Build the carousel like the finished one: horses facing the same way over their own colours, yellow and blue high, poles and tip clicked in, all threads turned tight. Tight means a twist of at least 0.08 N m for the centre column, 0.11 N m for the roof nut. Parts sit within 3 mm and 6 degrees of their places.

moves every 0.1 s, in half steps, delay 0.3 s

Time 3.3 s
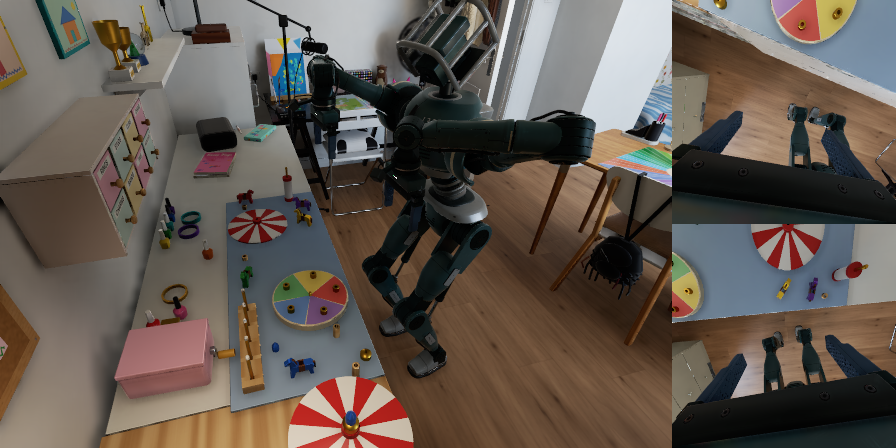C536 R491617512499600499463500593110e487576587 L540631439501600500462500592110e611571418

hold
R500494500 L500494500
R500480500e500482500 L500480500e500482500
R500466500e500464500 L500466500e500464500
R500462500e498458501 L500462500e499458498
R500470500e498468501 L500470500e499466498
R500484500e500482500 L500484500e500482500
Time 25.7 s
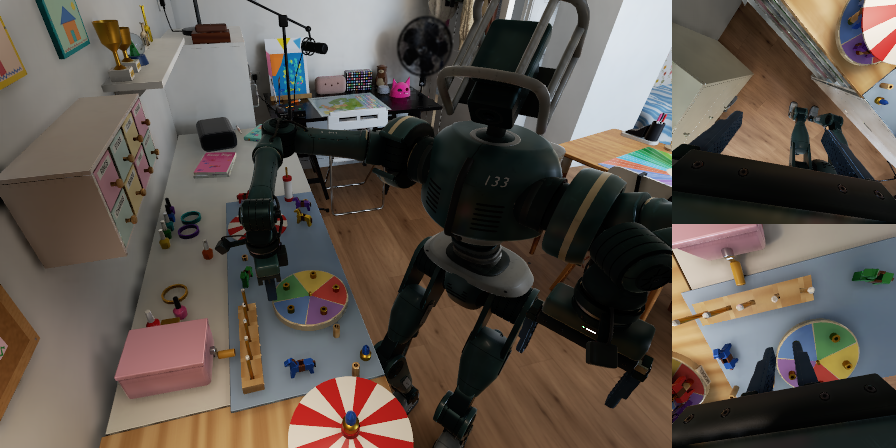C536 R460654399500600500475500597025e463592473 L582623326501600500429500571110e656563334

R463530516
R484544508
R497554502
R500546500
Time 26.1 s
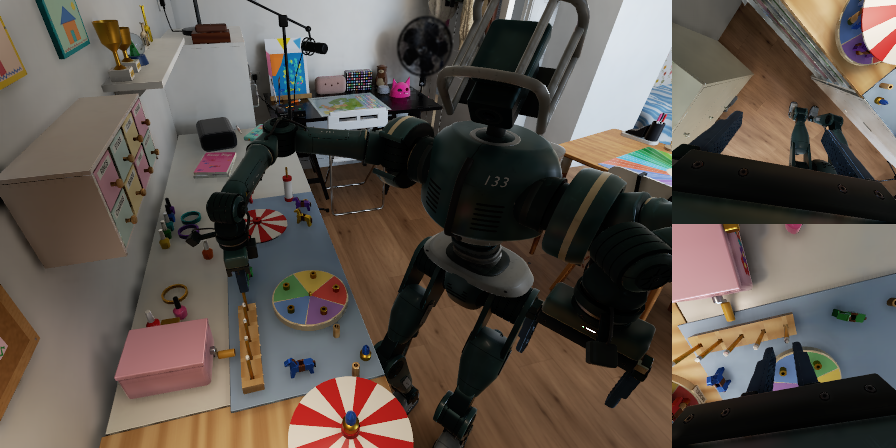C536 R444656406500600500475500597025e463593478 L582623327501600500429500571110e656563334

R502532499
R500516500
R500506500
hold
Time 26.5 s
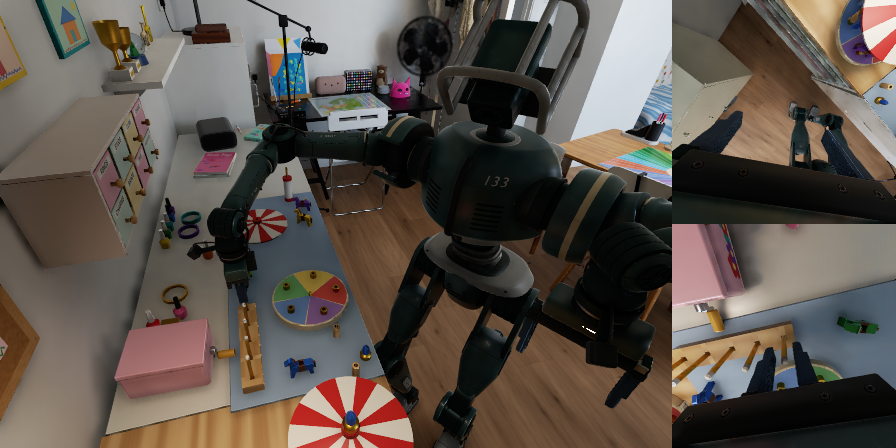C536 R443665406500600500475500597025e463597477 L582623326501600500429500571110e656563334

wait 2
R503502501
R503504501500498500475
R503504501
hold
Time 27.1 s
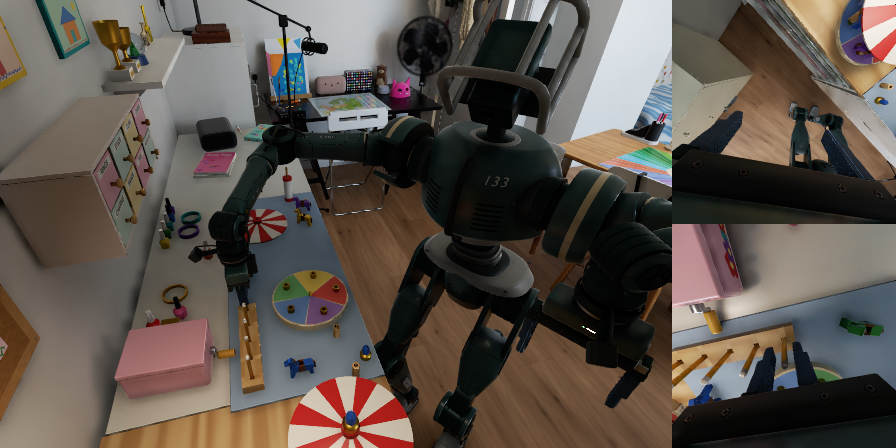C536 R443667406500600500475500597025e463598477 L582623326501600500429500571110e656563334

hold
hold
hold
hold
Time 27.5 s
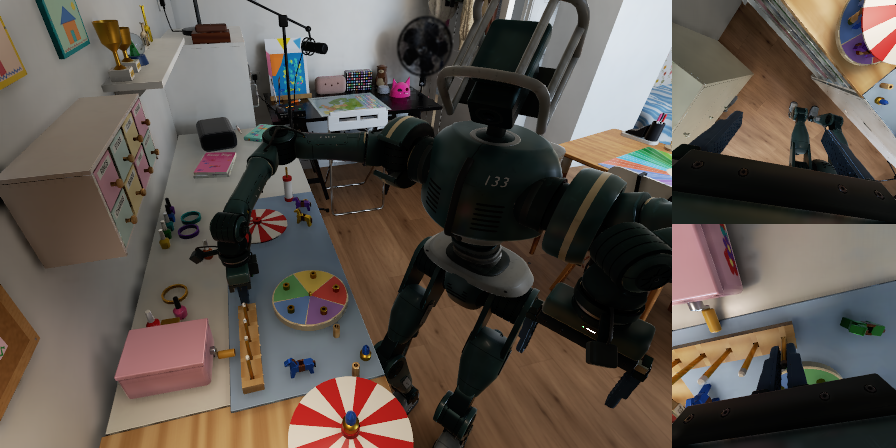C536 R443668406500600500474500597009e463598477 L582623326501600500429500571110e656563334

hold
R500488500
R500474500
R503458501
R508450502
R530452510e504476521
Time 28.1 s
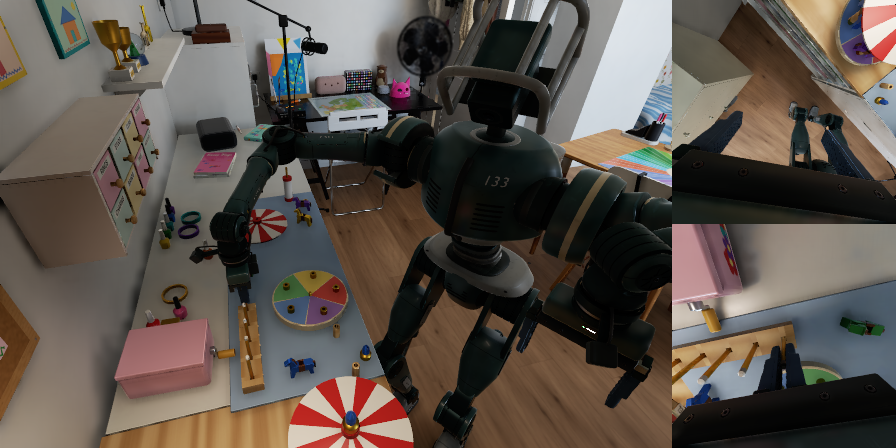C536 R443667406500600500474500597007e463598478 L582623326501600500429500571110e656563334

R554460516e506476532
R576466523
R590470527
R598476529
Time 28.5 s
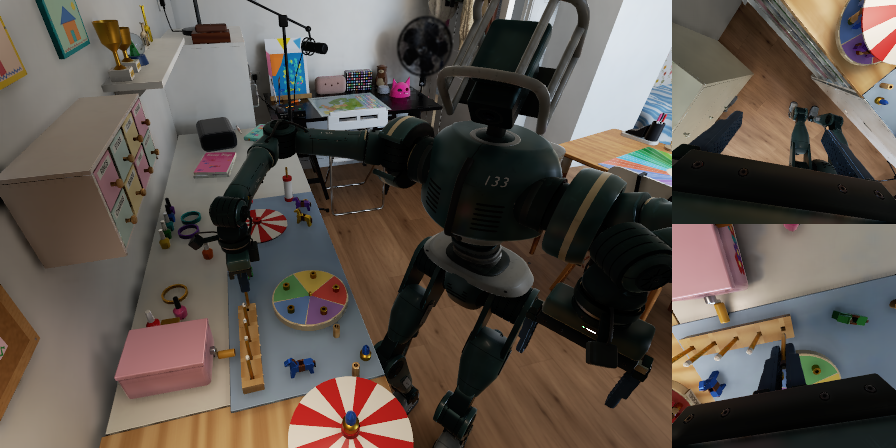C536 R446657407500600500474500597007e463594480 L582623326501600500429500571110e656562334

R601482529
R602486531
R599490530e505492516
R599496530e504490510
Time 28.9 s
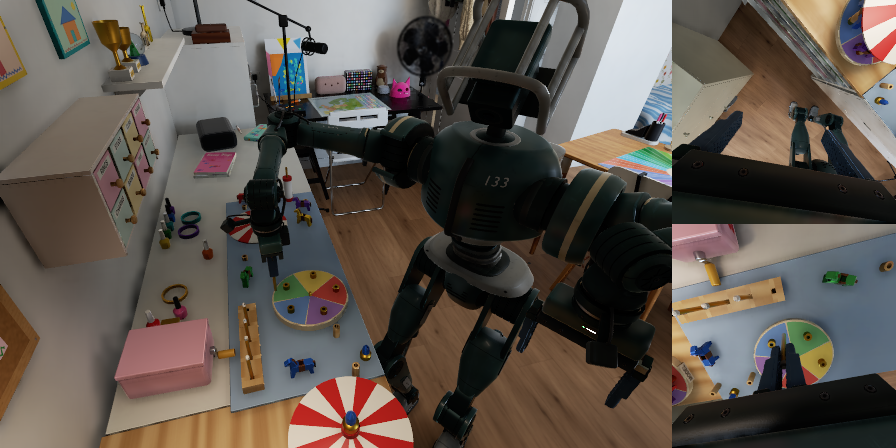C536 R462651412499600500474500597007e465591488 L582623326501600500429500571110e656563334

R595502528501502497500
R578512522
R556522517
R530526510
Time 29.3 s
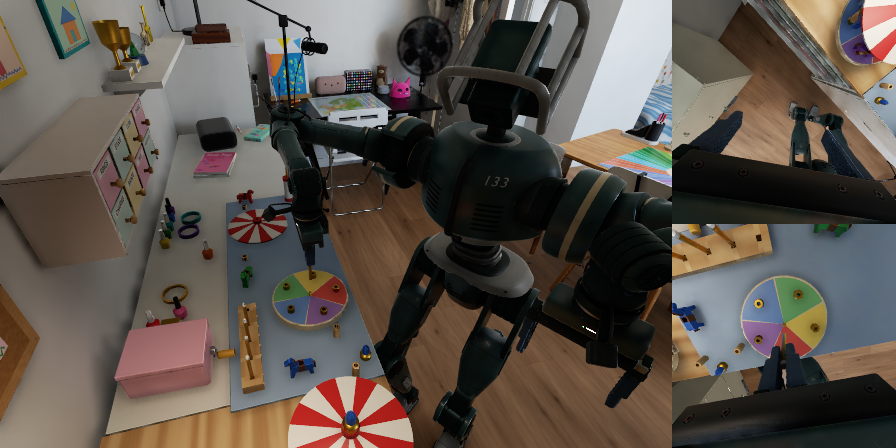C536 R486649420499600500474500597007e466590492 L582623326501600500429500571110e656563334

R511526503
R502516499
hold
hold
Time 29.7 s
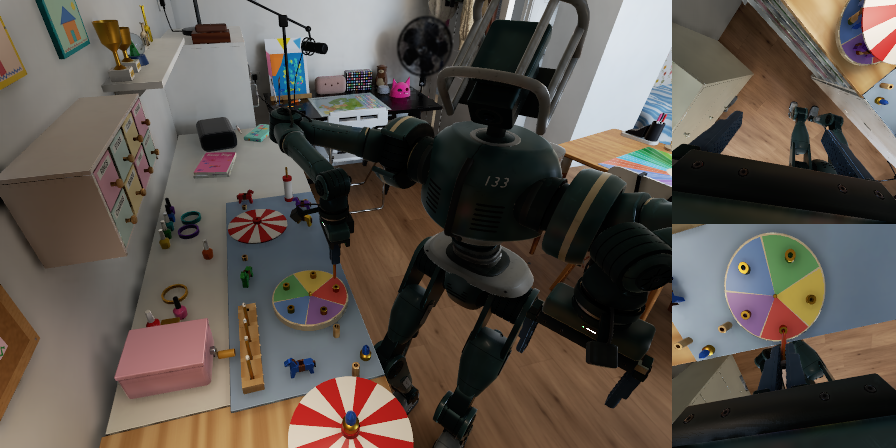C536 R499653424500600500475500597007e465591491 L582623326501600500429500571110e656563334

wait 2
R500506500498500501500
R500510500
R501516502498500501500
R503522501
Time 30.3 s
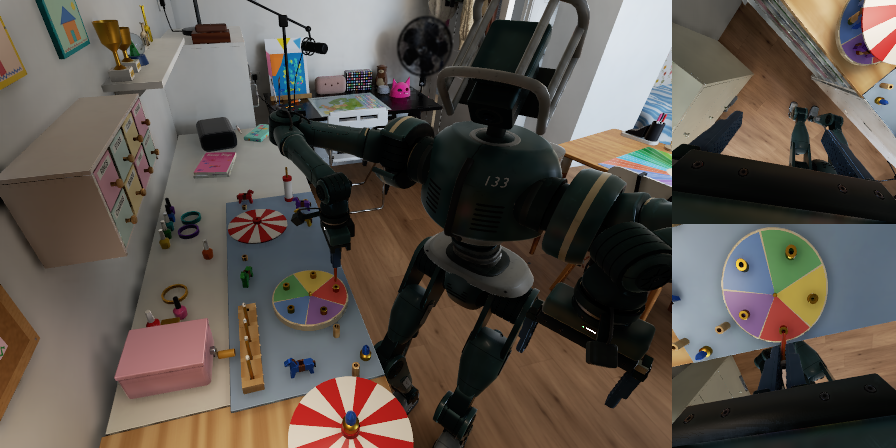C536 R499655424500600500475500597007e465592490 L582623326501600500429500571110e656563334

R502524499
R500522500
R500520500
R500518500
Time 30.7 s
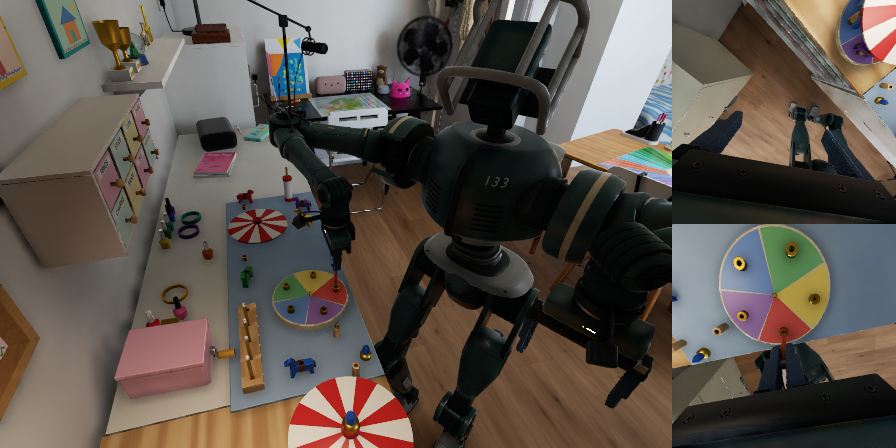C536 R499658424500600499475501597007e465593491 L582623326501600500429500571110e656563334

R500516500
R500516500
R500516500
R498520501
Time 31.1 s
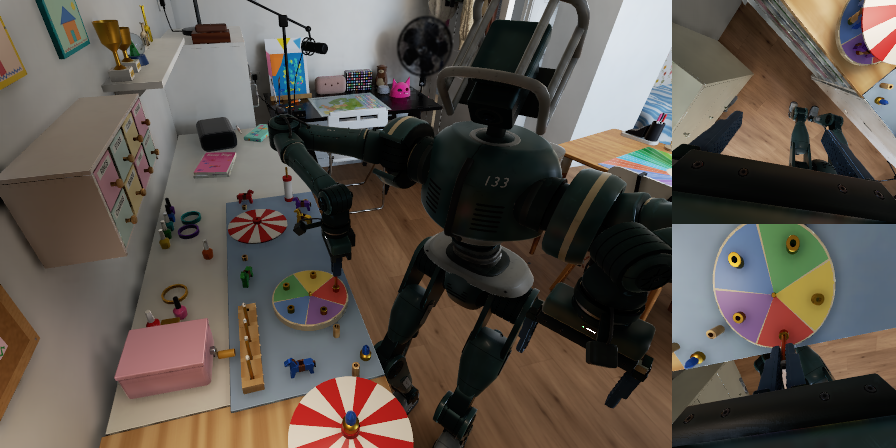C536 R499663424500600499475501597007e465595490 L582623326501600500429500571110e656563334

Re501504497
R500518500500500500500
R500510500
R500502500
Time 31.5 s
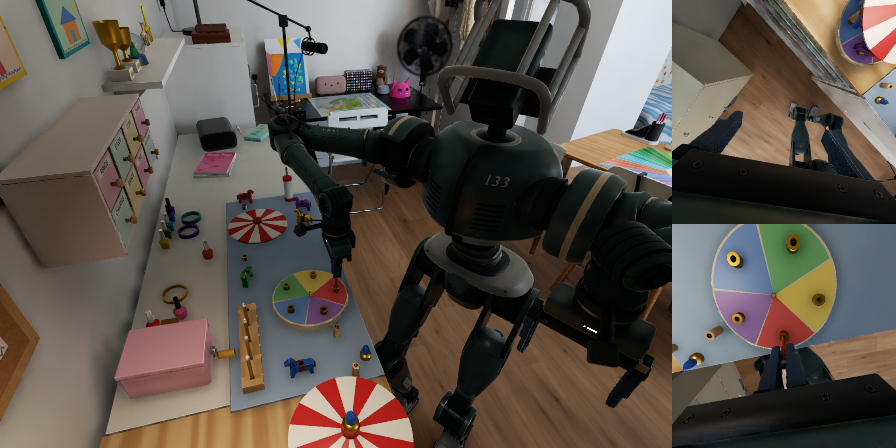C536 R499663423499600499475501597007e465596490 L582623327500600500429500571110e656563334

R500494500
R500486500
R500486500
R500490500
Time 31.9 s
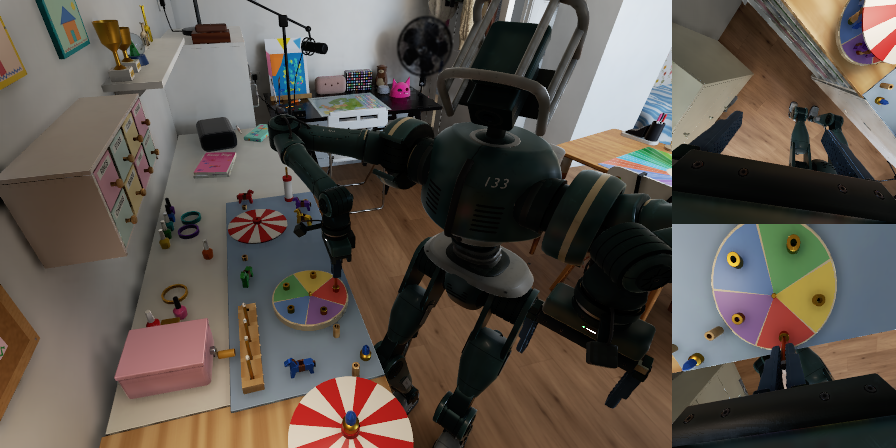C536 R499663423499600499474501597007e465595489 L582623326501600500429500571110e656563334

hold
hold
hold
R500504500
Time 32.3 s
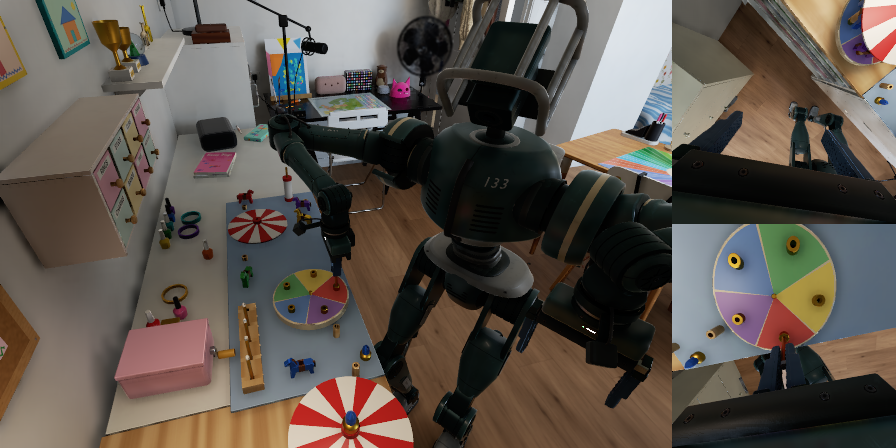C536 R499662424500600499475501597007e465595490 L582623326501600500429500571110e656563334

R500510500
hold
R499502498500500500512
hold
hold
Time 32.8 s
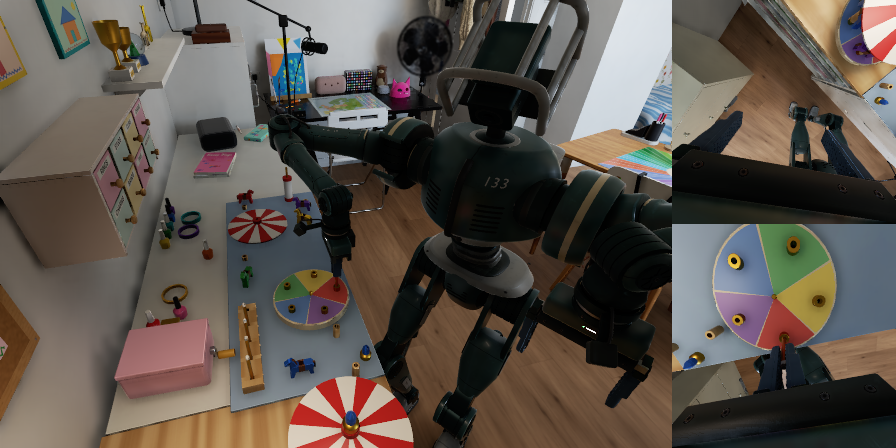C536 R499663424500600499474501597007e465595490 L582623326501600500429500571110e656563334

hold
R501498502
R498486501
R500472500500500500507
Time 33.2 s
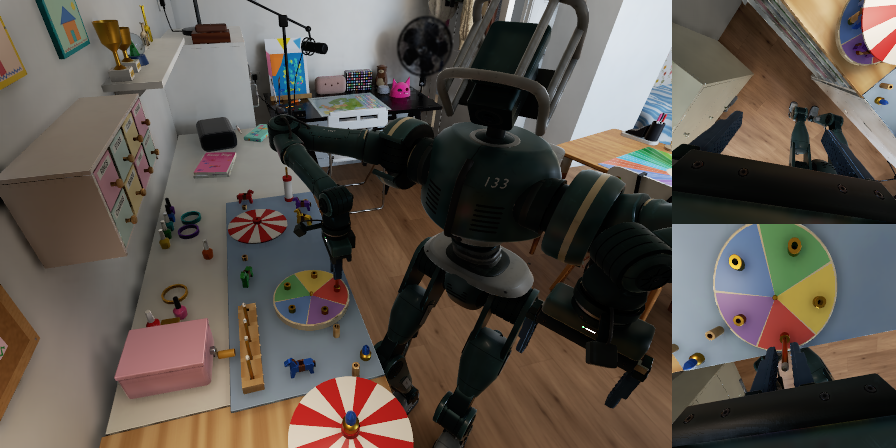C536 R499663423499600499474501597019e465595489 L582623326501600500429500571110e656563334

R499456498
R492444495e503474508
R472452485e502476503
R447466472e501484497
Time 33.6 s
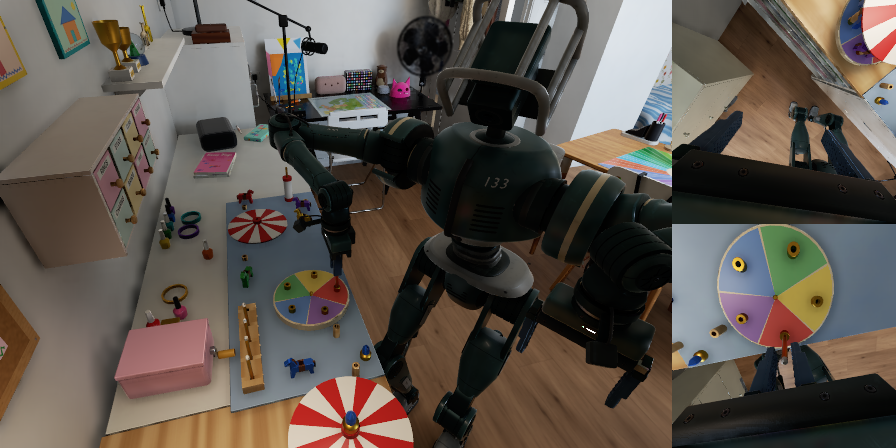C536 R499659424499600499474501597025e465594490 L582623326501600500429500571110e656563334

R422480459502500499500e498494485
R408488451e496496474
R402496448e494498468
R401502446e493500459
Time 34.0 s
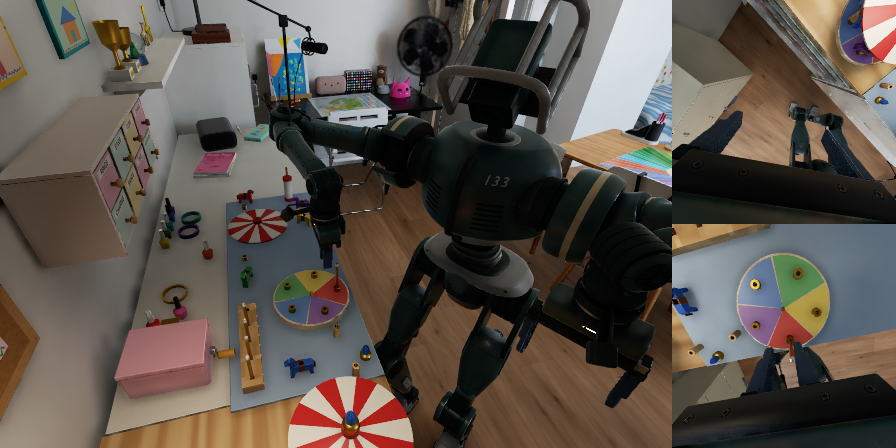C536 R491650419499600499474501597026e465590491 L582623327501600500429500571110e656562334

R401506446e493504455
R402512448e494504449
R404518449
R408524451501500502500
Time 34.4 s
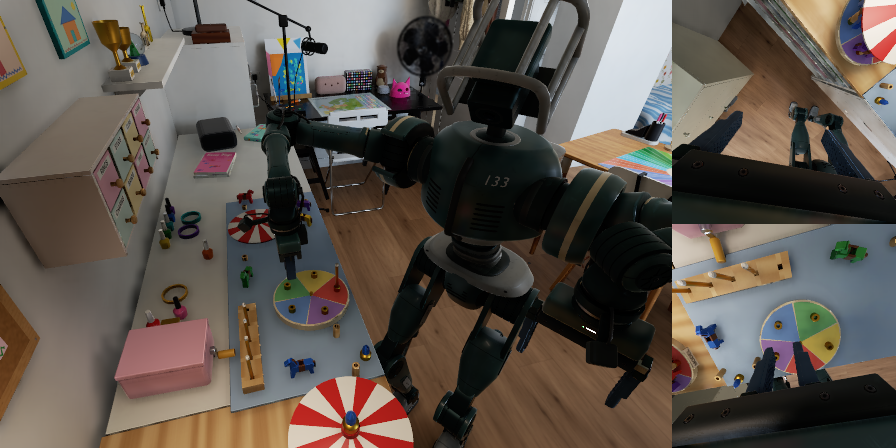C536 R470648407500600500475500597026e464589484 L582623327501600500429500571110e656563334

R429534462
R455542476
R479552489
R493560497
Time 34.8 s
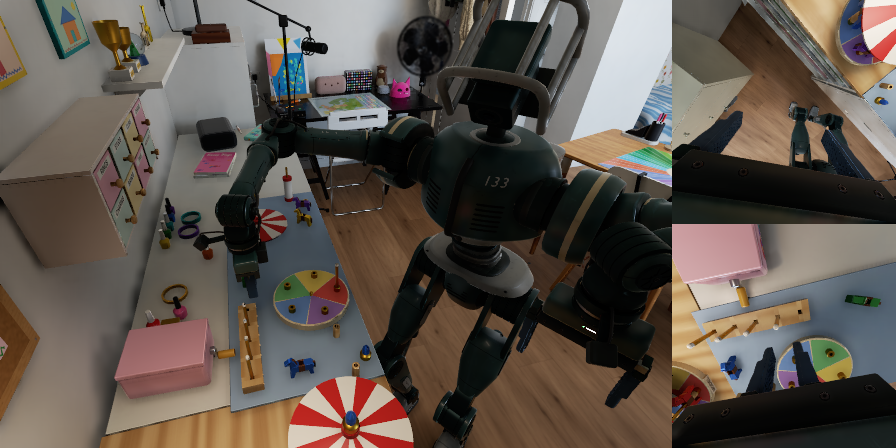C536 R450652397500600500475500597026e463591472 L582623326501600500429500571110e656563334

R500552500
R500536500
R500518500
R500506500
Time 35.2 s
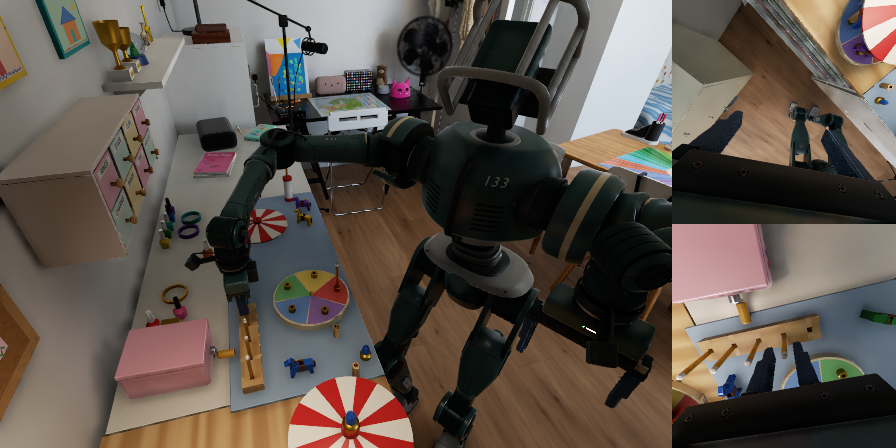C536 R446664394500600500475500597026e463596467 L582623326501600500429500571110e656563334

hold
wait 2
R503502501
R503504501499500498474
R501504502
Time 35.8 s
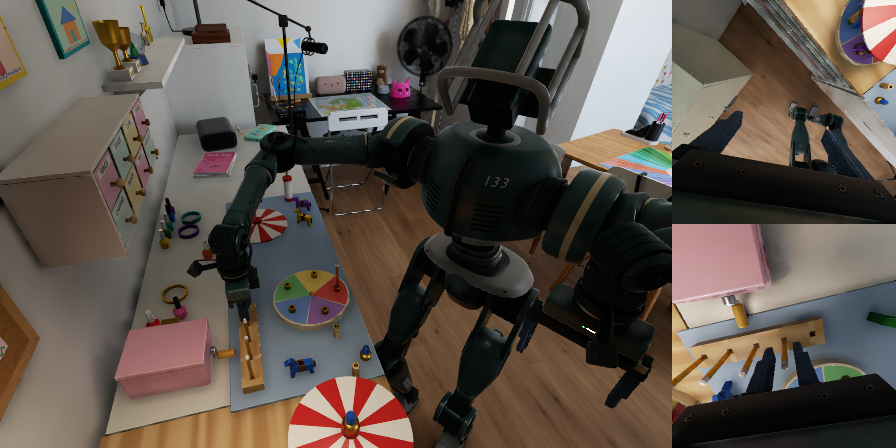C536 R446667394500600500475500597026e463598466 L582623326501600500429500571110e656563334

R498502501500500500500
R500500500
hold
hold
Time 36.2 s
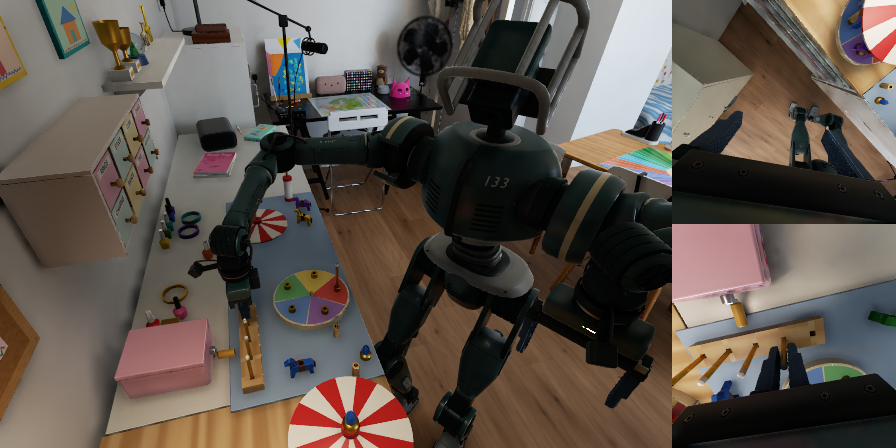C536 R446668395500600500475500597008e463599467 L582623326501600500429500571110e656563334

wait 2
R500488500
R500476500
R501460502
R506450506
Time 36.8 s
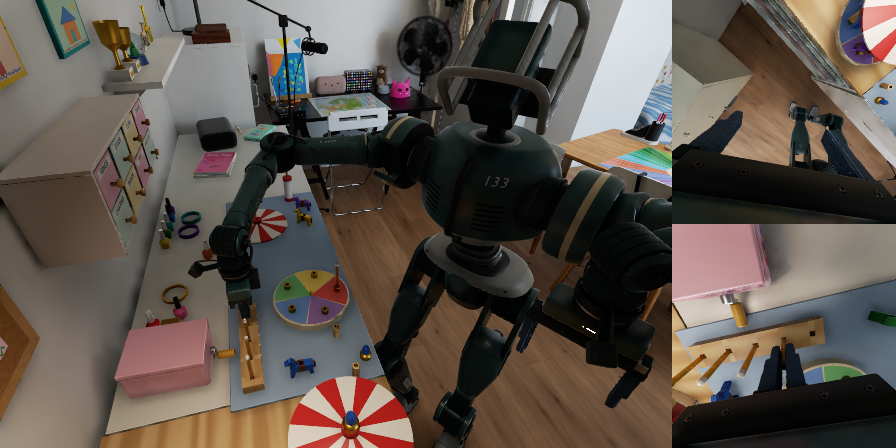C536 R446668395500600500474500597007e463598467 L582623326501600500429500571110e656563334

R518452522
R534462540e501476547
R550468558
R561472568
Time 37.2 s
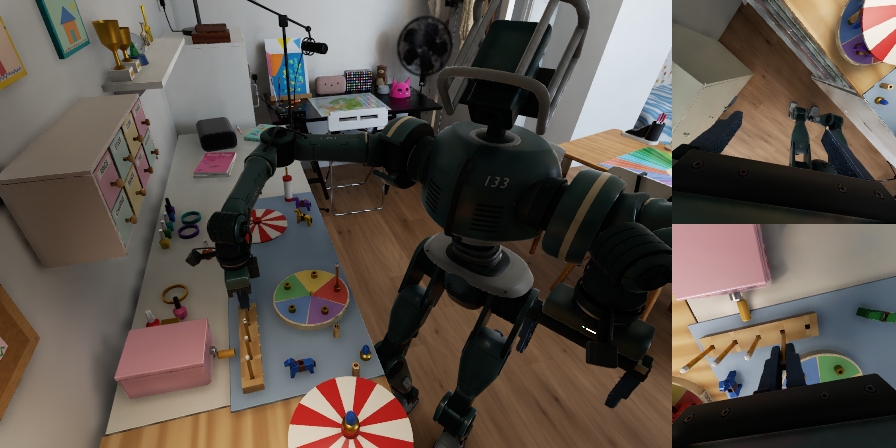C536 R447659396500600500474500597007e463595468 L582623326501600500429500571110e656563334

R567480574
R568486575
R568490575499500498500
R569494577
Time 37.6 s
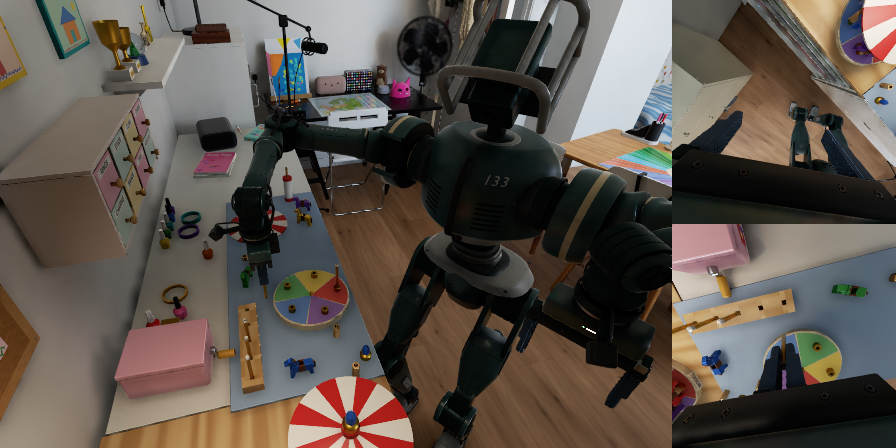C536 R459652409499600499474500597007e464592482 L582623327501600500429500571110e656562334

R568500575
R565506570
R551516555
R536524539
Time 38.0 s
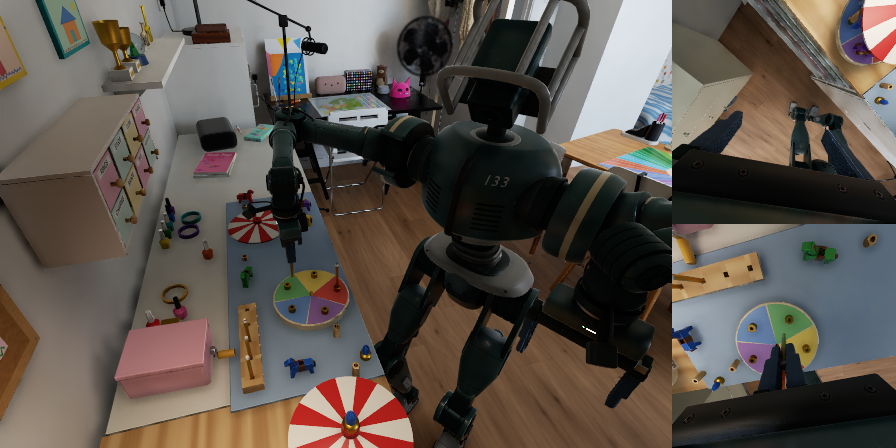C536 R473650425499600499474501597007e468593499 L582623327501600500429500571110e656562334

R518528522
R507526507
R500516500
hold
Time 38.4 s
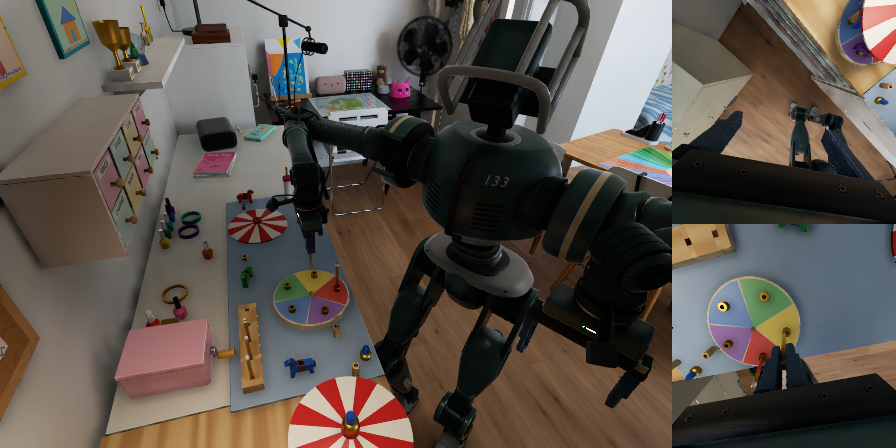C536 R483654436500600499475501597007e473597511 L582623327501600500429500571110e656562334

R500500500
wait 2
R503504501
R505508504499500503500
R504508502
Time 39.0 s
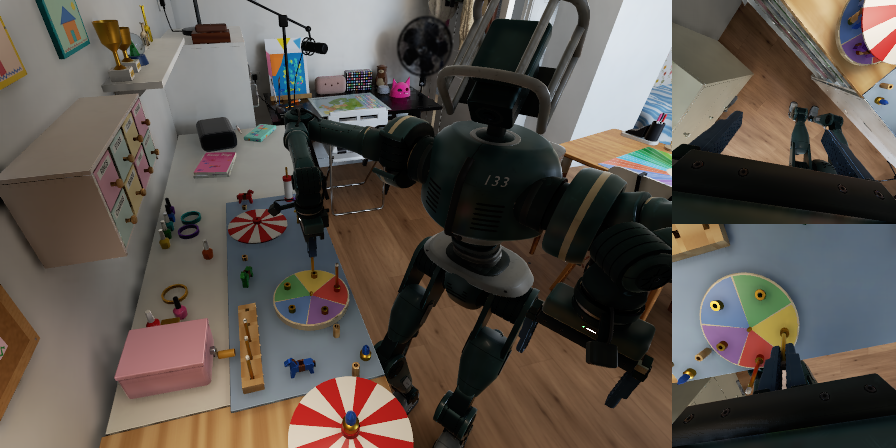C536 R483657437500600499474501597007e473598512 L582623326501600500429500571110e656562334

R501508502500500500500
R500514500
R500518500
R500520500e500498496
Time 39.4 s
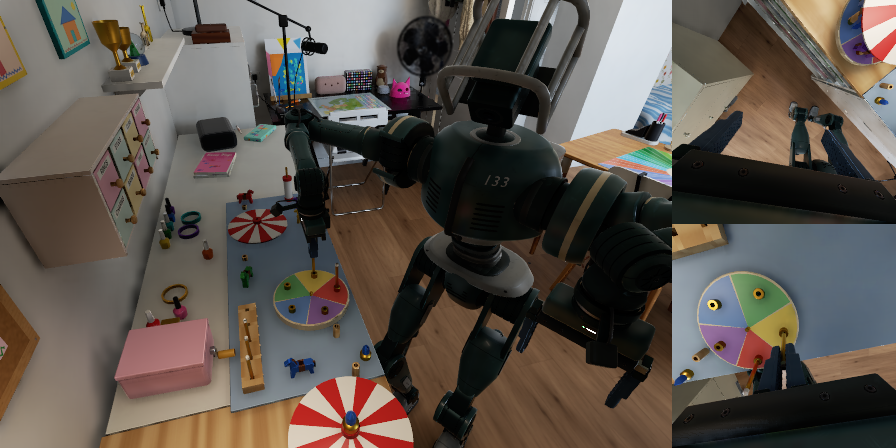C536 R484658437499600499474501597007e473598512 L582623327501600500429500571110e656562334

R500518500e499496494
R500516500
R500514500
R500516500
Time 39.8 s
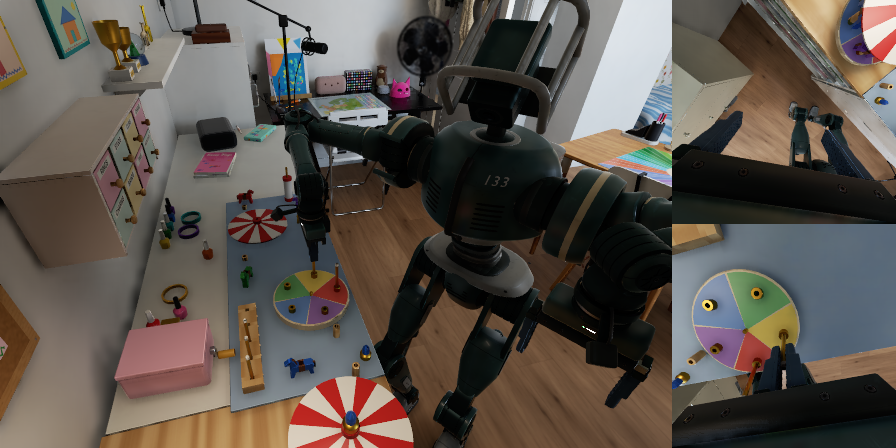C536 R484661437499600499474501597007e473598512 L582623326501600500429500571110e656562334

R500520500
hold
hold
R501510502
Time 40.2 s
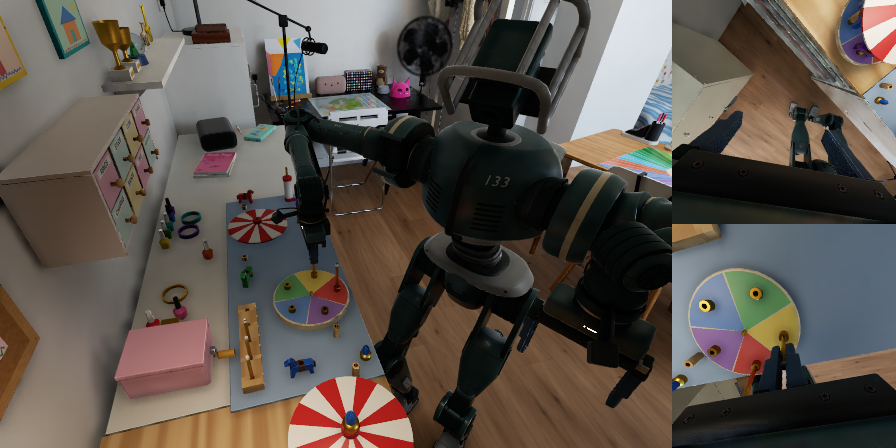C536 R484663437499600499474501597007e473598511 L582623327500600500429500571110e656562334

R501502502
R501494502
R501486502
hold
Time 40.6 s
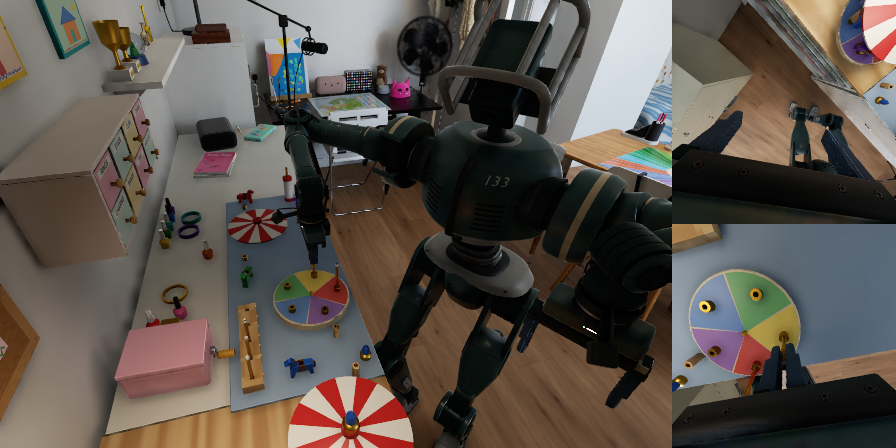C536 R484664437499600499474501597007e473598511 L582623327501600500429500571110e656563334

R501490497
hold
hold
hold
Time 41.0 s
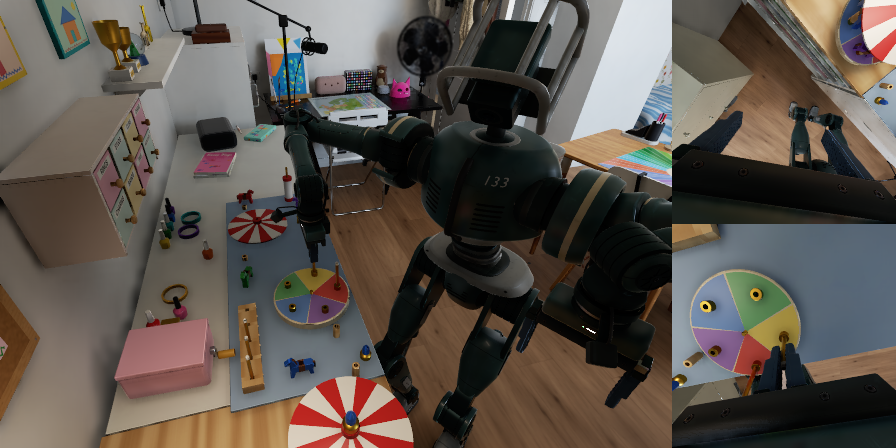C536 R484662437499600500474500597007e473598511 L582623326501600500429500571110e656563334

R499502498
R499508498
R502506499
R502500499498500501512
hold
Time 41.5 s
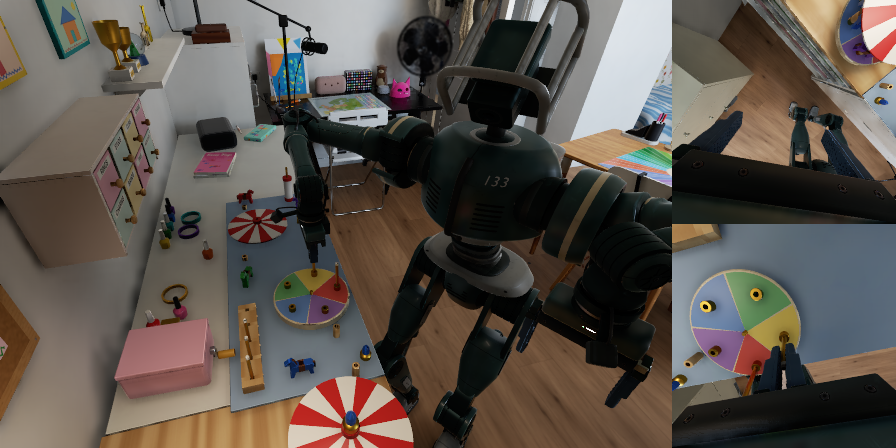C536 R484663437499600500474500597007e472598511 L582623326501600500429500571110e656562334

R500500500
hold
R501500502
R501488502
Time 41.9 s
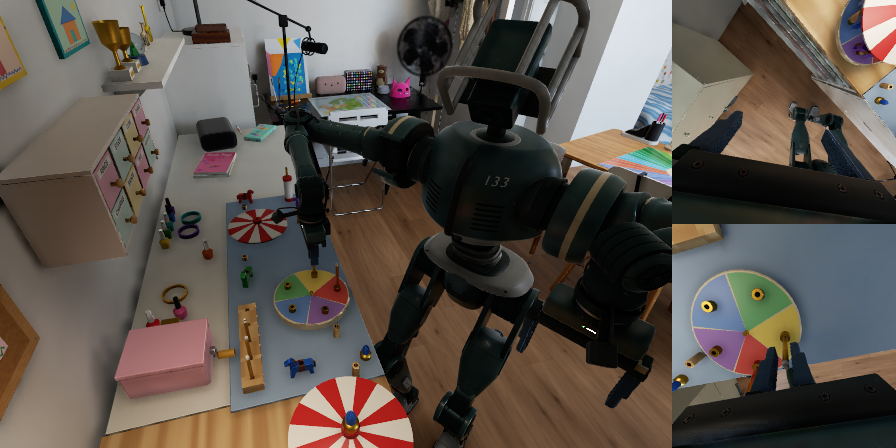C536 R484663437499600499474501597019e473598511 L582623326501600500429500571110e656562334

R500474500500500500507
R499458498
R497448495
R486452481
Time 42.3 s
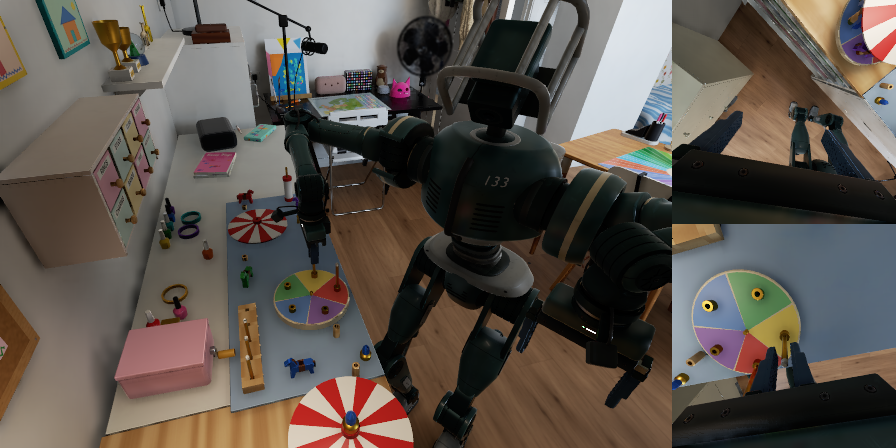C536 R484661437499600499474501597019e473598511 L582623326501600500429500571110e656563334

R473466460
R459478438502500499500e472474440
R449486421e469474420
R443492413e472478414
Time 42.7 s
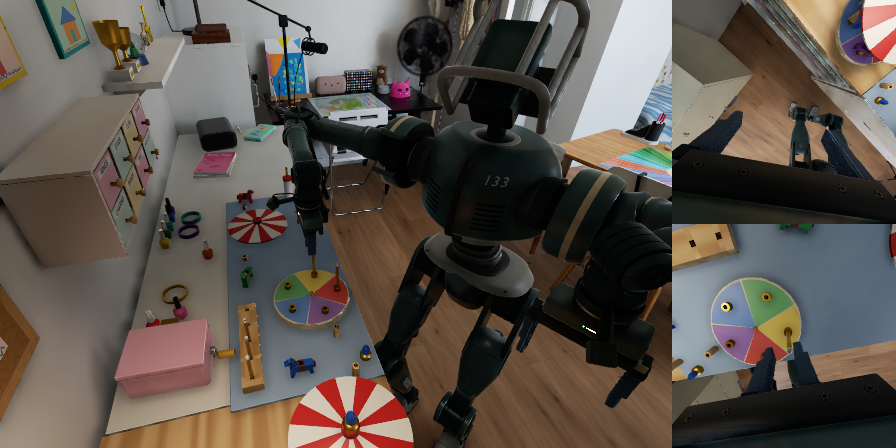C536 R482651434499600499474501597026e472596510 L582623327501600500429500571110e656563334

R443498413
R441502412500500500500
R443504413
R443508413
